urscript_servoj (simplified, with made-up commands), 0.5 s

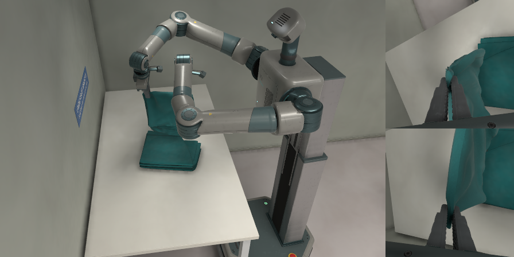R joints 112 36 -115 94 -82 101 -111, 615 -332 1125, -12 -41 -91, 26 87 -42, 10. L joints 85 -7 -76 97 88 -81 86, 424 -276 1125, -12 -40 -91, 26 87 -42, 8. Torso joints 787. Base. Camera 693 1141 2007, -16 -78 -60, -98 21 -1
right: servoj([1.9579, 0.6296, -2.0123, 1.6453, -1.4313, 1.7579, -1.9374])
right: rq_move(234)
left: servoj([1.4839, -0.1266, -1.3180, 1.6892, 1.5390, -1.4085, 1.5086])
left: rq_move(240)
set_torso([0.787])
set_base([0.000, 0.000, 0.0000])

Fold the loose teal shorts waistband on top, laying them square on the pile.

right: servoj([1.9763, 0.7206, -2.0713, 1.6987, -1.5007, 1.7914, -1.9846])
right: rq_move(243)
left: servoj([1.4540, -0.2331, -1.3366, 1.5992, 1.4843, -1.3198, 1.5133])
left: rq_move(246)
set_base([0.000, 0.000, -0.0003])
